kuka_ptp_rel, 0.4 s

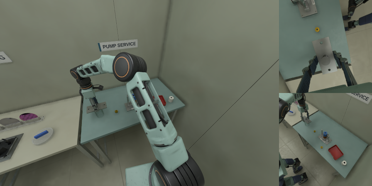R joints -16 48 36 73 -29 69 -47, 511 352 159, -1 -1 -100, -98 -19 1, 61. Torso joints 397. Base. Camera 3 120 691, 74 -14 -66, -19 -98 0

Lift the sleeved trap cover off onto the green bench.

PTP_REL {A1 -2.62, A2 3.79, A3 -1.64, A4 0.24, A5 -1.51, A6 -3.97, A7 2.29}
GRIP(51.7)
